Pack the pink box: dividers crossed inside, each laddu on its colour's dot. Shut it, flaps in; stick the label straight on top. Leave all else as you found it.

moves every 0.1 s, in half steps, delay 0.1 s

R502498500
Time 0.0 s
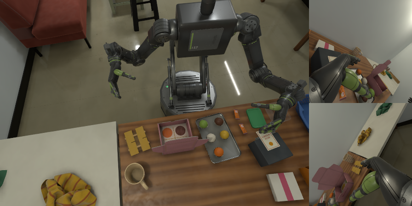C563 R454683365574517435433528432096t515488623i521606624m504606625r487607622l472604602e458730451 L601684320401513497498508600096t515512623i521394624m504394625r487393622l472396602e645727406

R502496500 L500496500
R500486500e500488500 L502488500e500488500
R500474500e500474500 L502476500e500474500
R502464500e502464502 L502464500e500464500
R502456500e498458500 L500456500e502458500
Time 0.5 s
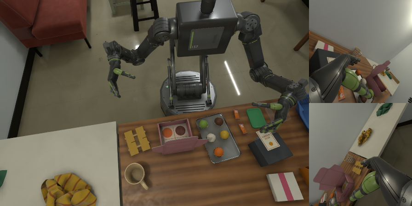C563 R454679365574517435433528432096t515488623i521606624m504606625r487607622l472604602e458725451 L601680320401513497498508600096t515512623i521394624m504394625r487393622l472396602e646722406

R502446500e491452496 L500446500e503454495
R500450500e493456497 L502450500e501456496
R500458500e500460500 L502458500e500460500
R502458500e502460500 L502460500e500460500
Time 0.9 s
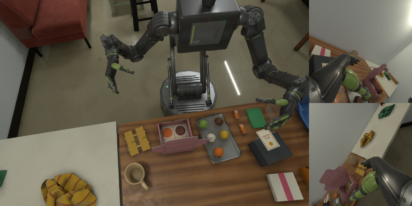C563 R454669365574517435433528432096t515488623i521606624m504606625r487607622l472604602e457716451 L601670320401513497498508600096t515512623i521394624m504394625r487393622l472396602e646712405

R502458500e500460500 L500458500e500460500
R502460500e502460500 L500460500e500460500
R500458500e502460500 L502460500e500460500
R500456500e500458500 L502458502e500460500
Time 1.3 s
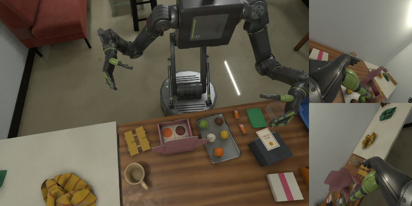C563 R454660365574517435433528432096t515488623i521606624m504606625r487607622l472604602e457707451 L601661320401513497498508600096t515512623i521394624m504394625r487393622l472396602e646703405

R502456502e500458500 L502456502e500460500
R502458502e500458502 L500456500e500458500
R502460500e502460502 L500460500e500460500
R500458500e500460500 L502458500e500460500
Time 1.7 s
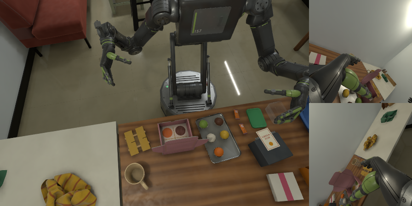C563 R454651365574517435433528432096t515488623i521606624m504606625r487607622l472604602e457698451 L601652320401513497498508600096t515512623i521394624m504394625r487393622l472396602e646694405

R500460500e502462500 L502462502e498462502
R502458502e500460500 L502458502e500460500
R502458502e500460500 L500458502e500460500
R500462502e504462501 L500462500e498462502
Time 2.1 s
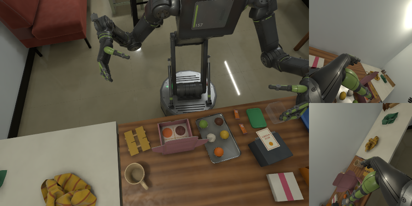C563 R454642365574517435433528432096t515488623i521606624m504606625r487607622l472604602e457689451 L601643320401513497498508600096t515512623i521394624m504394625r487393622l472396602e646686405

R500472500e513466503 L500474500e497464507
R502482500e511480504 L502484502e497478507
R502492502
hold
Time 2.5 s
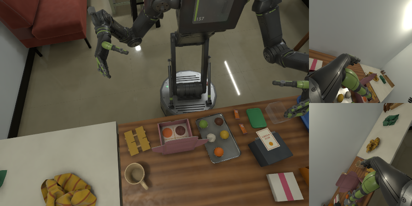C563 R454637364574517435433528432096t515488623i521606624m504606625r487607622l472604602e459684451 L601639320401513497498508600096t515512623i521394624m504394625r487393622l472396602e645681406

hold
hold
hold
B500498500
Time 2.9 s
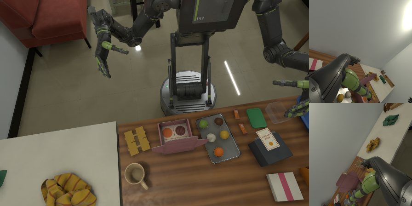C563 R454637365574517435433528432096t515488623i521606624m504606625r487607622l472604602e459684451 L601639320401513497498508600096t515512623i521394624m504394625r487393622l472396602e645681406

B500491500
B500480500
B501468501
B501458501
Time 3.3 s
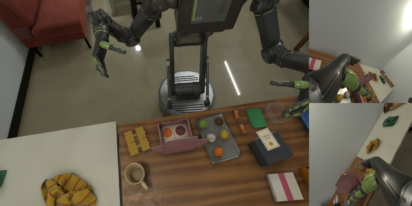C563 R450636364574518435432527432096t515488623i521606624m504606625r487607622l472604602e455684451 L597639319401512497498508600096t515512623i521394624m504394625r487393622l472396602e642681406

B501451501
R496500501 B501445501
B502442501
B502442501
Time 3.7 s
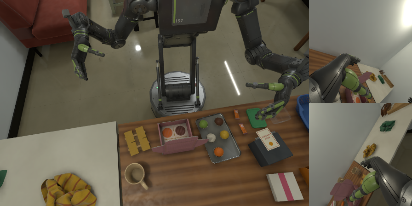C563 R427637363574517435433528431096t515488623i521606624m504606625r487607622l472604602e434684450 L574638318401513497498508600096t515512623i521394624m504394625r487393622l472396602e621681405

B501444501
B501448501
B501454500
B501462500
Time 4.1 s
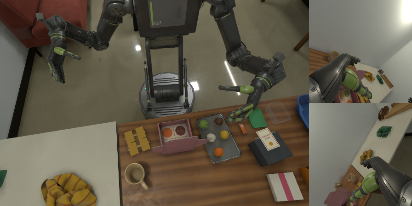C563 R400637361574517435433528431096t515488623i521606624m504606625r487607622l472604602e405684448 L548638317401513497498508600096t515512623i521394624m504394625r487393622l472396602e592681403

B500471500
L506500501 B500483501
B500494500
hold
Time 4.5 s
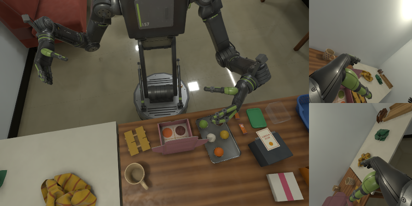C563 R392637360574517435433528431096t515488623i521606624m504606625r487607622l472604602e396684447 L539638316401513496497508600096t515512623i521394624m504394625r487393622l472396602e584681403

hold
hold
hold
hold
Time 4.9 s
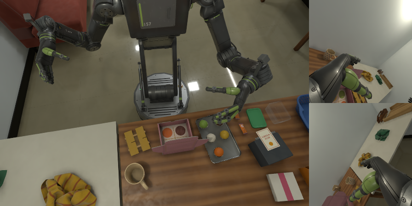C563 R393637360574518435433528431096t515488623i521606624m504606625r487607622l472604602e397684447 L541639316401513496497508600096t515512623i521394624m504394625r487393622l472396602e584681403

hold
hold
hold
hold
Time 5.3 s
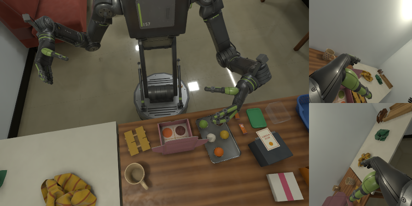C563 R393637360574517435433528431096t515488623i521606624m504606625r487607622l472604602e397684447 L540638316401513497498508600096t515512623i521394624m504394625r487393622l472396602e584681403

Rt500496499i500505498m500502499r500501500
Rt500488495i500514493m500509495r500506497l500502498
Rt499482489i500520487m500517489r500512493l499509494
Rt501481486i500519485m500518487r500519486l499513490
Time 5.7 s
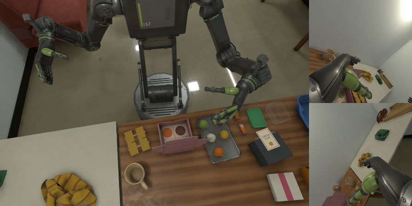C563 R393637360574517435433528431096t515480620i521614621m504612622r487610620l472605602e397684447 L540638316401513497498508600096t515512623i521394624m504394625r487393622l472396602e584681403

Rt500487489m500511491r500514489l497519483
Rt498494494m500508493l498513487
Rt497498497m500505496r500506495
Rt499499498l500503496
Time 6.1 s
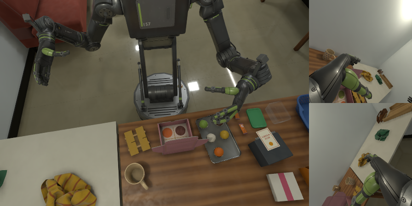C563 R393637360574517435433528431096t514464608i521629607m504628610r487627608l470623586e397684447 L540639316401513497498508600096t515512623i521394624m504394625r487393622l472396602e584681403

Rt502499499
Lr500503501
Li501500500m501500500r500525500l501510505
Li502500500m502500500r501555484l504540505
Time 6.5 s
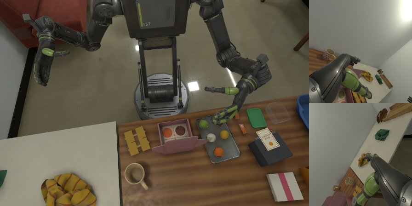C563 R393637360574517435433528431096t515464607i521630607m504630608r487630605l470624585e397684447 L540639316401513497498508600096t515512623i521394624m504394625r487401623l472398603e584681403

Li502500500r502558458l507562483
Lr502537446l506551456
Lr501512463l503523457
Lr501501485l500502474
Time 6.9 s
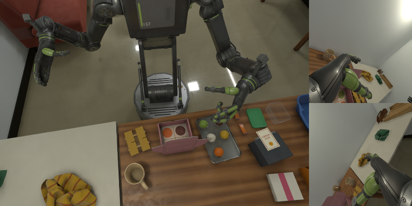C563 R393637360574517435433528431096t515464607i521630607m504630608r487630605l470624585e397684447 L540639316401513497498508600096t515512623i523394624m506394625r489460574l479462576e584681403

Ll500500494
R504496499498500498500t500504504i500495504m500495504r500495504l501498503 L500494502500498498500t500494501i500509501m500507500r500500498l500499496
R510484490492496489500t500504503i500497502m500498501 L499478506494492489500t500488501i500515501m500512500r500500499
R518472480485492479500t500514509i500492505m500495502 L498464509489488478500t500486501i501514500m500512500
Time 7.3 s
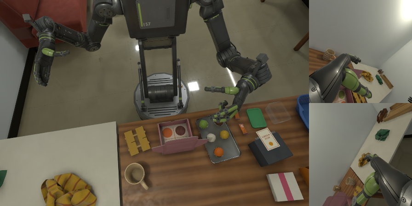C563 R393637360575515435434528431096t515465608i521627609m504628610r487628607l470623586e397684447 L540638316401514495496508600094t515509624i523401625m506398625r490460566l478461561e584681403

R522468477482490473500t500503502i500499501m500499500 L498458511488484472500t500487500i501511500m500512500
R522464477482488471500t500511506i500493504m500496502 L498460511488482472500t500487500i500512500m500512500
R520462479481488469500t500495498i500501500m500500502 L496464511490482471500t500487500i500513500m500512500
R517464482483488469500t500504503i500497502m500499501 L494468509492482471500t500487500i500512500m500512500
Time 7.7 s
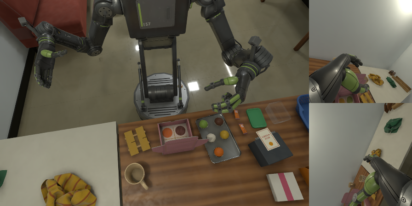C563 R398627354581488442448531421096t515475615i521621613m504624612r487626609l471621588e400687438 L539629318409536480486520597056t515489624i524420625m506416625r490460566l478461560e591675400

R512464487485486468500t500514507i500492504m500496502 L492474510492482471500t500489500i500512500m501512500
R508464490485486468500t500495497i500502499m500500501 L492478510494480471500t500491500i500511500m501512500
R506466491487486468500m500502500 L489484508498480470500t500491500i500505500m500511500
R504466491489486468500t500488493i500507496 L488492509500480471500t500496500i500504500m500505500
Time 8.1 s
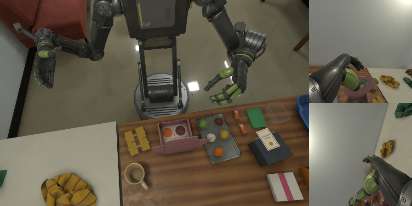C563 R400620352581466452462533414096t515476616i521620614m504624613r487626609l471621588e402689433 L538626319421551467478527594032t515478624i524433625m507429625r490460566l478461560e594671398

R501468494491486467500 L485500507502482471500t500497500m500504500
R497470495491486467500 L483510506506482470500i500501500m500501500
R495470497491484467500 L478524503510482471500t501490498i499505499m500506498r500500498l501500499
R493472497493484467500 L474536501515486472500t500499500i500501500m500501500r500499500l501500500
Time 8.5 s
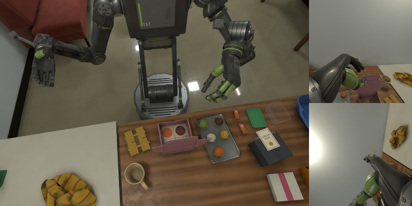C563 R399612350573441465483534408096t515469611i521625611m504625613r487626609l471621588e405690425 L535629319442570459471529591022t515472624i524436625m506435625r490460566l478461559e594663390

R489476496495484466500 L469548500519492476500t500499500i500499500m500499500r500500501
R487478497495484466500 L467560497526498478500t499503501r500500501
R487478497495484468500e516502470 L462566494529504482500
R485480497497484468500 L460566492530510486500
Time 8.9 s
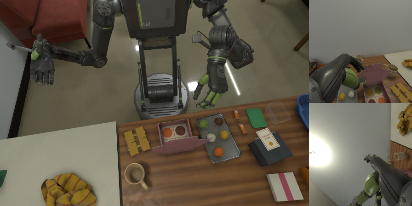C563 R396606349559423475503533406096t515469611i521625611m504625613r487626609l471621588e408690419 L528643318456585472473516595022t515472624i524435625m506434625r490460566l479461560e588661383

R483482497499484467500 L462560494531516491500
R483484497499484465500 L462554494529520494500
R483488495499484467500 L464548493528520496500
R480490494499484467500 L464544493528522498500
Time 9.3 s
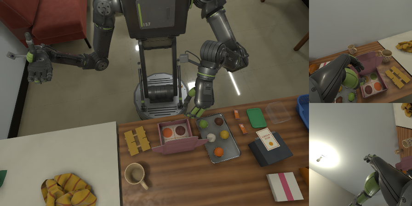C563 R391603348541411481523530407096t515469611i521625611m504625613r487626609l471621588e411690415 L519655317458591498486496599023t515472625i524435625m506434625r490460566l479461560e581660379

R480492492501482467500 L464540495527524501500
R480494492501482467500 L466534495525524501500
R480496492501484467500 L466530493523524503500
R480498490503484467500 L466528493523524503500
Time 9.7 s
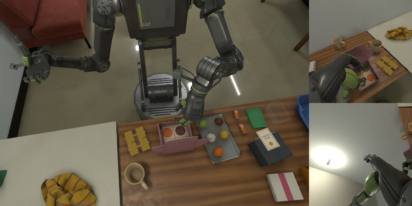C563 R386602346522404484540524411096t515469611i521625611m504625613r487626609l471621588e413690413 L512663317460589521502478598023t515472625i524435625m506434625r490460566l479461560e576659376

R481502488506482468500 L466524495523526503500
R481504488506482468500 L467520497523526503500
R481506488504484469500 L467516497521526504500e466472476
R481508486504484469500 L471514496519522504500e477464476
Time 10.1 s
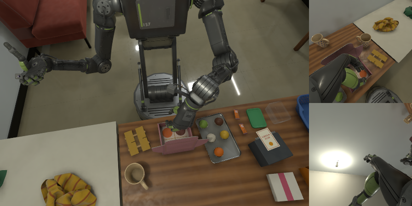C563 R380603342498402481557514419096t515469611i521625611m504625613r487626609l471621588e415691411 L503669316465581547524459588023t515472625i524435625m506434625r490460566l479461560e567655370

R482510483506484468500 L485506499511512504500
R486512482508484468500
R490514484508484468500
R490516482508482468500
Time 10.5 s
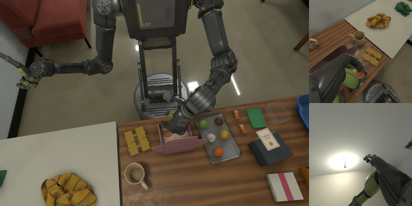C563 R375607338477406474569503428096t515469611i521625611m504625613r487626609l471621588e417691411 L501670316466578553529456585023t515472625i524435625m506434625r490460566l479461560e565652369

R489520478510482467500
R489522478510484467500
R491522477510486467500e511504502
R496520480508486472500e509504502
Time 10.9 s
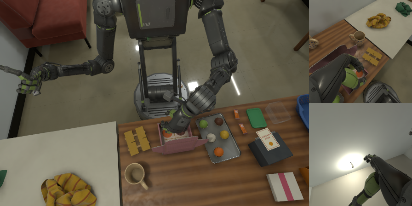C563 R372611333461415465576492435096t515469611i521625611m504625613r487626609l471621588e418692412 L501670316466578553529456585023t515472625i524435625m506434625r490460566l479461560e565652369

R500510490505492483500e502502502
Re500500502
hold
hold
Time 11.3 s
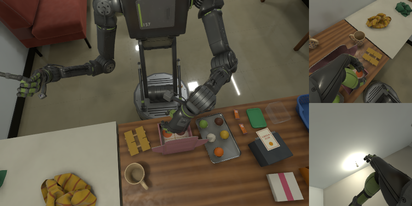C563 R371614330454421460578485439096t515469611i521625611m504625613r487626609l471621588e419692412 L501669316466578553529456585023t515472625i524435625m506434625r490460566l479461560e565652369

hold
hold
R503496504
R505494505 L503496504
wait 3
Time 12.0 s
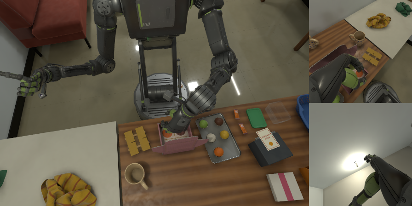C563 R372614330454421460578485439096t515469611i521625611m504625613r487626609l471621588e419692413 L501669316466578553529456585023t515472625i524435625m506434625r490460566l479461560e565652369

R502510491505492487500
R504522479511486473500
R507528474512486469500
R507530474512486469500
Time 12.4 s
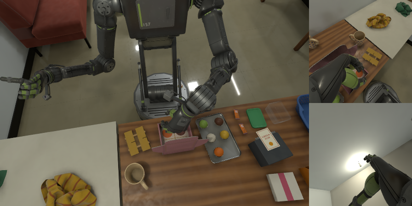C563 R372617327447429453579479443096t515469611i521625611m504625613r487626609l471621588e419693414 L501669316466578553529456585023t515472625i524435625m506434625r490460566l479461560e565652369

R509532474514486468500
R511532473514486468500
R515532476514486468500
R520534477514486468500
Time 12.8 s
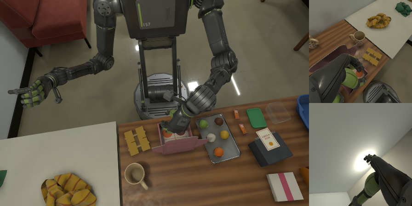C563 R373626320438449441578465448096t515469611i521625611m504625613r487626609l471621588e417693419 L501669316466578553529456585023t515472625i524435625m506434625r490460566l479461560e565652369

R526536476516488468500
R527534474516488468500
R530534475516488470500
R530536475516486470500
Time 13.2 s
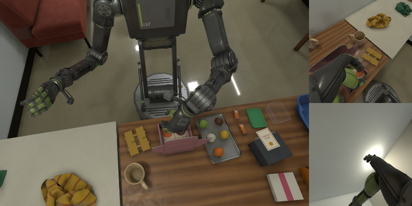C563 R378635314434472430573453450096t515469611i521625611m504625613r487626609l471621588e408691426 L501669316466578553529456585023t515472625i524435625m506434625r490460566l479461560e565652369

R534538478518488470500
R539538480518490470500
R545538482520490469500
R545538482521490471500
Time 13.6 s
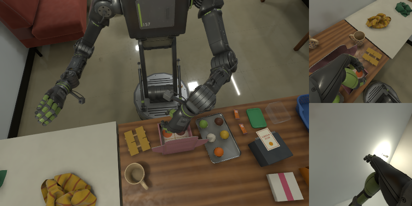C563 R387646308438501422564443448096t515469611i521625611m504625613r487626609l471621588e388679431 L501669316466578553529456585023t515472625i524435625m506434625r490460566l479461560e565652369

R548540484522492471500e458458484
R548538486522492471500e469466478
R553538489522492471500e476474474
R557540490522492471500e486480472
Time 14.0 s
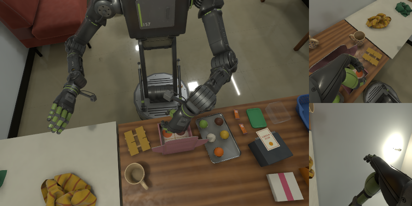C563 R398657305445527421555440442096t515469611i521625611m504625613r487626609l471621588e381672426 L501669316466578553529456585023t515472625i524435625m506434625r490460566l479461560e565652369

R558540492523494473500
R558538494525494474500
R561540497525494474500
R563538499525494474500
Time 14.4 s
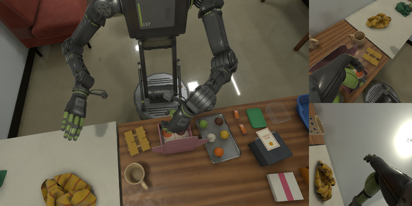C563 R409666304455549425547442434096t515469611i521625611m504625613r487626609l471621588e381670421 L501669316466578552529456585023t515472625i524435625m506434625r490460566l479461560e565652369

R566538501527494474500
R566538503527496474500
R566540504528496476500
R566540504530496477500
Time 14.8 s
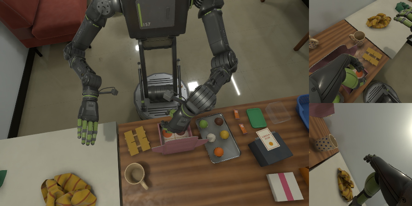C563 R423676304469570436538448424096t515469611i521625611m504625613r487626609l471621588e384671414 L501669316466578553529456585023t515472625i524435625m506434625r490460566l479461560e565652369

R567540506530498479500
R565540509530498479500
R565542509532498479500
R565542507533496481500
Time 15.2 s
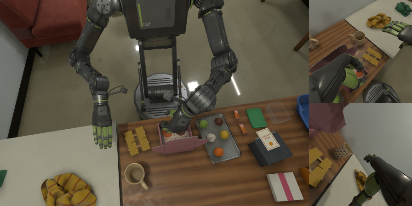C563 R438686306482587455533462414096t515469611i521625611m504625613r487626609l471621588e391674407 L501669316466578553529456585023t515472625i524435625m506434625r490460566l479461560e565652369

R562544505533496483500
R560546502534498485500
R556550494534496485500
R550550487532496487500
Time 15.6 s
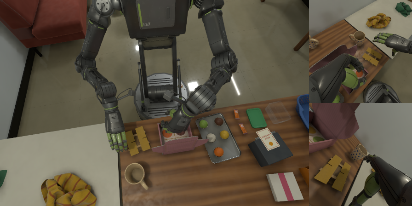C563 R453699308495598482532484407096t515469611i521625611m504625613r487626609l471621588e402677396 L501669316466578552529456585023t515472625i524435625m506434625r490460566l479461560e565652369

R539546482529496490500
R526538478521496494500
R514520487511498496500
R505506497
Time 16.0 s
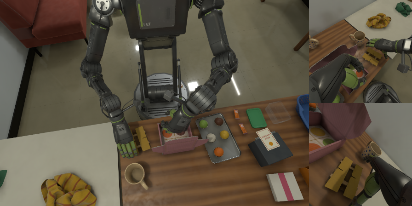C563 R459707305500600498534498406096t515469611i521625611m504625613r487626609l471621588e408676390 L501669316466578553529456585023t515472625i524435625m506434625r490460566l479461560e565652369

R500498502
hold
hold
L502498502
hold
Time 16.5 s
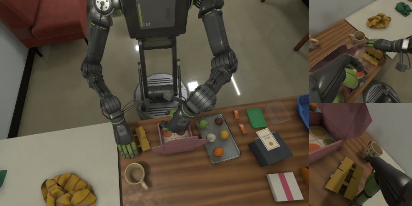C563 R459707304501600498534498406096t515469611i521625611m504625613r487626609l471621588e409676390 L501669316466578553529456585023t515472625i524435625m506434625r490460566l479461560e566652369

R498498500
hold
hold
hold
R505514505500498500500
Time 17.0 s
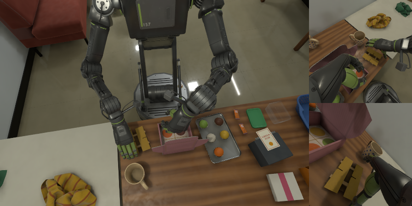C563 R459707304501600498534498406096t515469611i521625611m504625613r487626609l471621588e409676390 L501669316466578553529456585023t515472625i524435625m506434625r490460566l479461560e566652369

R508530507
R508536509
R505534505
R503532504
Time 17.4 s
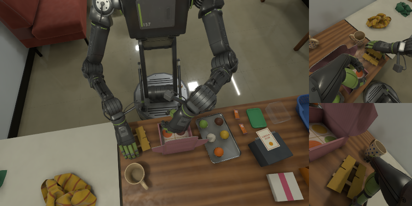C563 R460714305501600498535498406096t515469611i521625611m504625613r487626609l471621588e410678392 L501669316466578553529456585023t515472625i524435625m506434625r490460566l479461560e566652369

R500526502
R500514502
hold
R502498502
